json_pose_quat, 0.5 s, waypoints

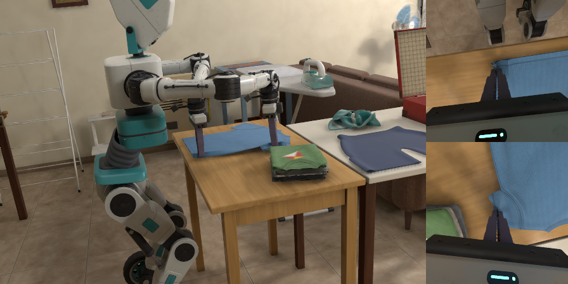R 538 -211 38, 6 -1 -100, 46 89 2, 3. L 252 -140 22, 0 0 -100, 1 100 0, 5. Base. Camera -39 -1706 582, 20 93 -31, 97 -24 -9
{"right": {"position": [0.538, -0.211, 0.038], "rotation": [0.031, 0.240, 0.970, 0.002], "gripper": 0.003}, "left": {"position": [0.252, -0.140, 0.022], "rotation": [0.001, 0.005, 1.000, -0.002], "gripper": 0.005}, "base": [0.000, 0.000, 0.000]}

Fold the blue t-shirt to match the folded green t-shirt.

{"right": {"position": [0.538, -0.192, 0.071], "rotation": [0.073, 0.165, 0.984, -0.001], "gripper": 0.002}, "left": {"position": [0.252, -0.133, 0.034], "rotation": [0.000, 0.005, 1.000, -0.001], "gripper": 0.006}}
